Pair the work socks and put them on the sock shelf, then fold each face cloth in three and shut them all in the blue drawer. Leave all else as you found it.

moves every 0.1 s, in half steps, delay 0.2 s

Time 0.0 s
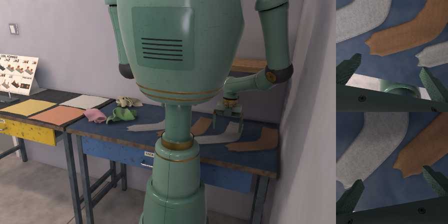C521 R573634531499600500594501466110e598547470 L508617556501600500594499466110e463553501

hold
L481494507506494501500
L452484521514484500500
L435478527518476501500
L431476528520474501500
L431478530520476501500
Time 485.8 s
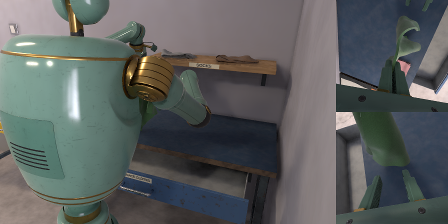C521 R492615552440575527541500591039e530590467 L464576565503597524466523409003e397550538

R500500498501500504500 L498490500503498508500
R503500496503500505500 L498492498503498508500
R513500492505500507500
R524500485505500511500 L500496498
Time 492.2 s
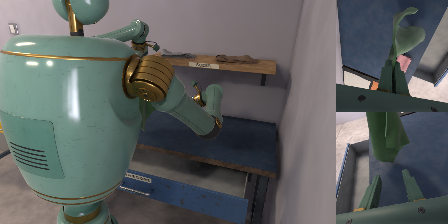C521 R510615543421550536541500591039e537596453 L464574565495596526466523409003e399543538

hold
hold
hold
hold
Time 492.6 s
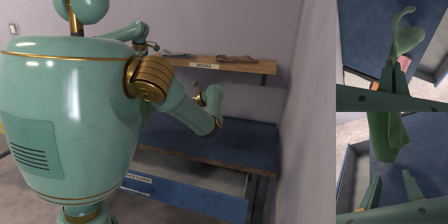C521 R510615543421550536541500591039e537596453 L464574565495596526466523409003e399543538

hold
R486502496500512502503
R475502494502526502500
R473500492502532502497 L498498498
R473500492502532502500
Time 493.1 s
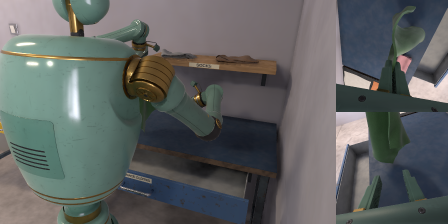C521 R509615543422550538544500590042e536597451 L464574565495596526466523409003e399543538

R473502492504530503497e472540454
R473502492503530505500
R473502492501530504500
R475502494502530502500
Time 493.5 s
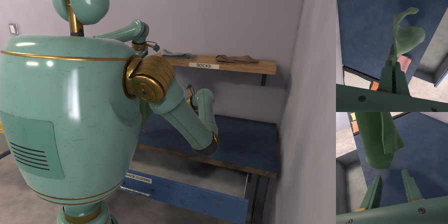C521 R503615541433548557565500576037e533606440 L464574565495596526466523409003e399543538

R477502507504528503500
R477502517504526503500
R477504521504526503500
R477504521504524501500
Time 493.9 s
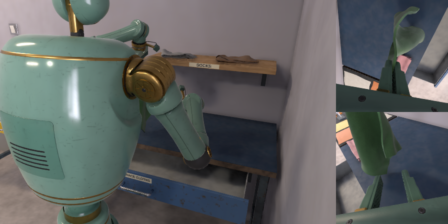C521 R497616541447546571580500560037e525613433 L464574565495596526466523409003e399543538

R475504521502524500500
R475502521502526500500
R477502519504526501500
R479502517504524501500
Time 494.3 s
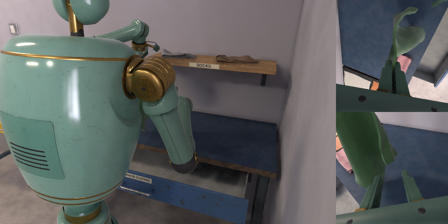C521 R492617546461543581590500544037e514617433 L464574565495596526466523409003e399543538

R486502510502514500500
R495500503
Re490502501
hold
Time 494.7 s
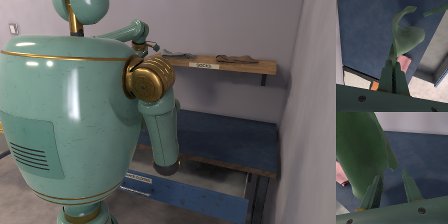C521 R488618550474541587596500529037e501620434 L464574565495596526466523409003e399543538

hold
R500498498500500500500
hold
hold
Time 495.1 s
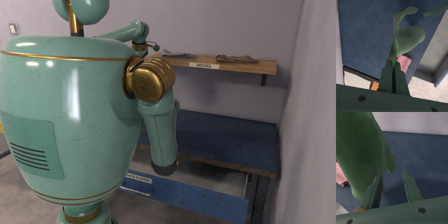C521 R488618550474541587596500529037e500620434 L464574565495596526466523409003e399543538

hold
hold
hold
hold
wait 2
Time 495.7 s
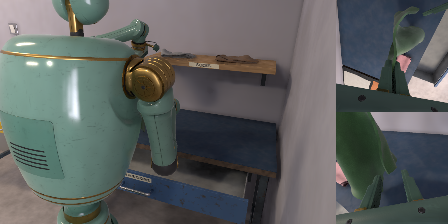C521 R488618550474541587596500529037e500620434 L464574565495596526466523409003e399543538

hold
hold
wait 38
R496500514
R492500529500502500500
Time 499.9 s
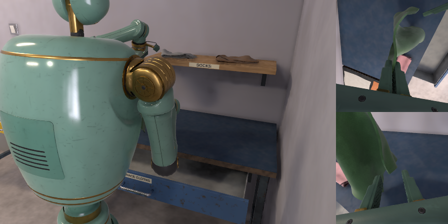C521 R488618550474541587596500529037e500620434 L464574565495596526466523409003e399543538

R489500535
R489500533
R495500518
R499498504
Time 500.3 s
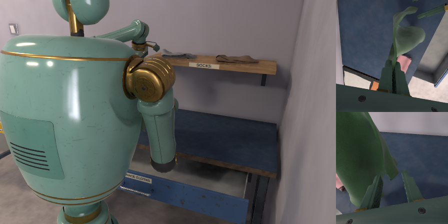C521 R487618555475541587596500528037e498619439 L464574565495596526466523409003e399543538

hold
R500498498500502500495
hold
R498500500500500500495
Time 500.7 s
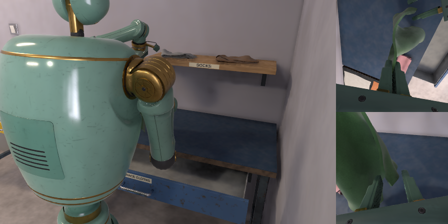C521 R486618558475541587596500528037e498618441 L464574565495596526466523409003e399543538

hold
R500498500500500500495
R500498498
R500498498502500500495
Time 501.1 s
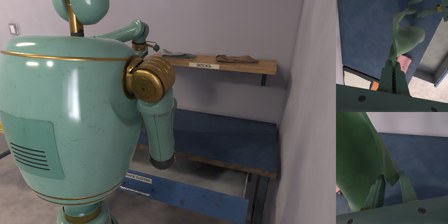C521 R486618558475541588596500527027e498618441 L464574565495596526466523409003e399543538

hold
R500500500500500500497
hold
R500498500500500500496
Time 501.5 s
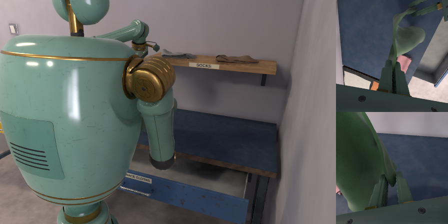C521 R486618558475541588596500527017e498619441 L464574565495596526466523409003e399543538

hold
R500500498500500500497
hold
R498498498500500500497
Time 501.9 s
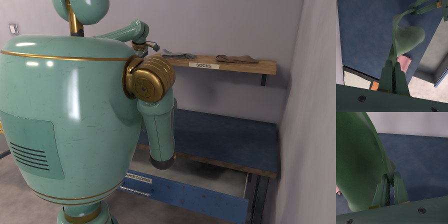C521 R486618558475541588596500527009e498618441 L464574565495596526466523409003e399543538

hold
hold
R500500500500500500505
hold
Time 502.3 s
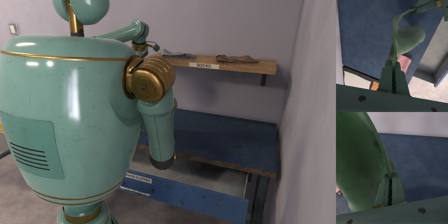C521 R486618558475541588596500527003e498618441 L464574565495596526466523409003e399543538

hold
hold
hold
hold
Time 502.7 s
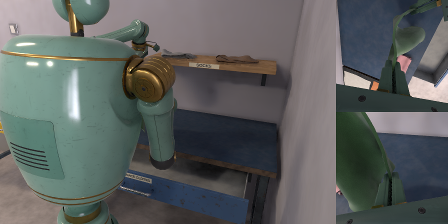C521 R486618558475541588596500527003e498618441 L464574565495596526466523409003e399543538

hold
hold
hold
hold
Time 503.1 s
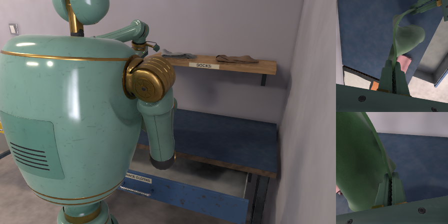C521 R486618558475541588596500527003e498618441 L464574565495596526466523409003e399543538

hold
hold
hold
hold
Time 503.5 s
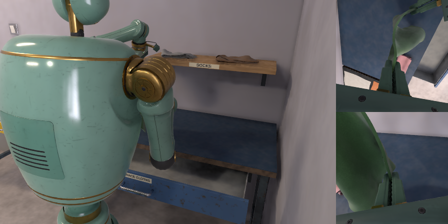C521 R486618558475541588596500527003e498618441 L464574565495596526466523409003e399543538

hold
hold
hold
hold
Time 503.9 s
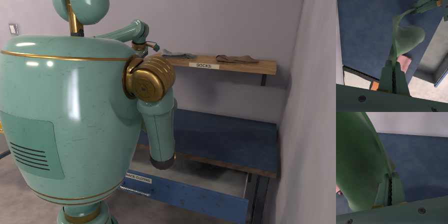C521 R486618558475541588596500527003e498618441 L464574565495596526466523409003e399543538

hold
R504496499499498496500 L498500502
R508494499497496493500 L497500504500500498500
R508492501497496493500 L499500504
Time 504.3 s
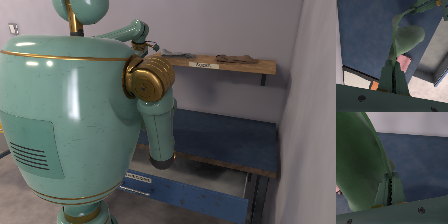C521 R486618558475541588596500527003e498618441 L464574565495596526466523409003e399543538

R508492501497496493500 L500500502500502498500
R508492499497494493500 L499500504500502498500
R508490499495494491500 L497502506501502496500
R508488501495494491500 L497502506
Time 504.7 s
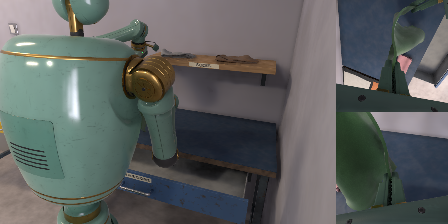C521 R488617558475544586595496530003e501618443 L464574566496596526466524409003e399544538

R510490501495494491500 L495502505501502496500
R512488502495492489500 L497500506
R512486502494492489500 L497502506501502496500
R510484501494492489500 L497502508501502496500
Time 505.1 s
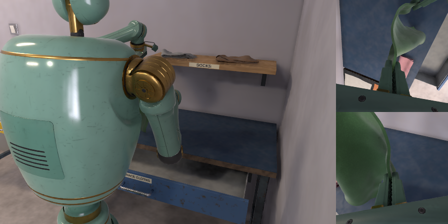C521 R490614558474549583593491534003e505616446 L463575568499596527465525410003e397546538

R510484501494490487500 L495502509501502496500
R512482502492490487500 L497502510501502494500
R514480502492490487500 L496502512501502494500
R514480502492488485500 L496504512501502494500
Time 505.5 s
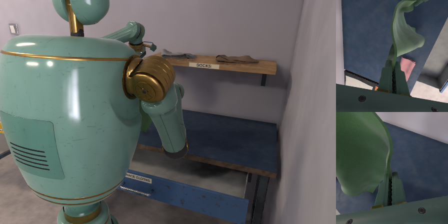C521 R492612559473555579590485541003e510613450 L462576569502596527465526410003e396549539

R514480502492488483500 L494504511501502494500
R514478502490488482500 L494502511501502494500
R514476502490488482500 L494504511501502494500
R516476504490488482500 L496504512501502494500
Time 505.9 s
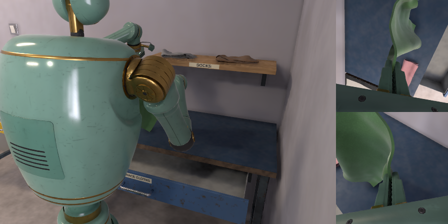C521 R496607559474563573584477550003e515608456 L462576572507596527465528411003e394552539

R516476504490488482500 L496504512501502494500
R516476504490488482500 L494504513501502494500
R516476502490488482500e510468530 L494504513501502492500
R516476502490486482500 L494504513501502492500
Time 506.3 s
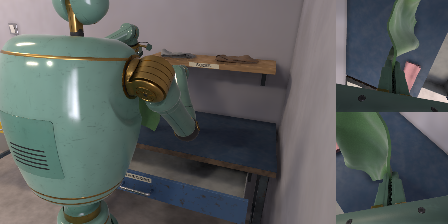C521 R499603560476570567576471558003e520601462 L461577575511596527465529411003e392555539

R516476502490486482500 L494504513501502494500
R516476502490488482500 L496502514501502494500
R516476502492490485500 L496504512503502494500
R514476500492490485500 L494502511503502494500
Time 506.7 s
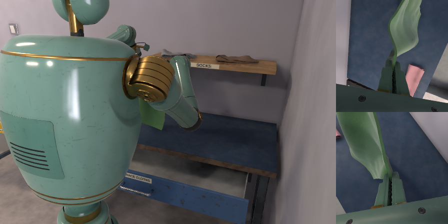C521 R503598561480579558565466568003e522593469 L460579578517595527465532412003e390558539

R512476500492490485500 L494502511501502494500
R512476502492490485500 L497502510501502496500
R514478502494490487500 L497502510501502496500
R512478502494492489500 L497502508501502494500e498514498
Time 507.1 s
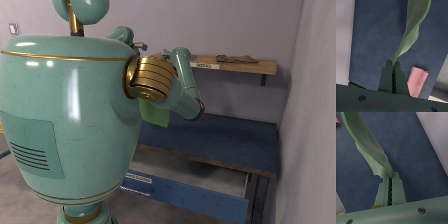C521 R506593561485584552556463575003e524586474 L459579581521594528465534413003e388560538

R508478501494492489500 L497502506
R506480501495492489500 L497500506501502496500
R508482501495494491500 L497500506501502496500
R508482501495494491500 L497500504
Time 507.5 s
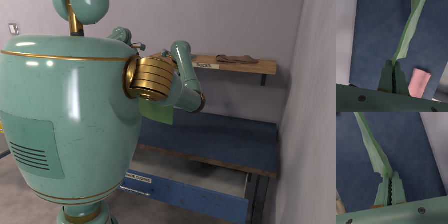C521 R509588562491588546546463581003e525580477 L458580583525593528465535413003e387562538

R506482501497494492500 L497500504500502498500
R506484499497494492500 L497502506501502496500
R506486499497496493500 L497502506
R506486501497496493500 L497500504500500498500
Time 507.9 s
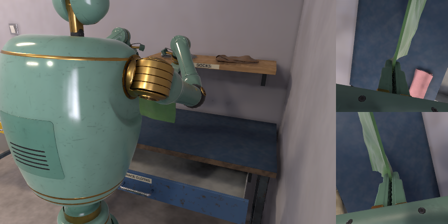C521 R511584562495590543539462584003e525575480 L458581585528592527465536414003e386563538

R504488501497496493500 L497500504500500498500
R502492498
hold
hold
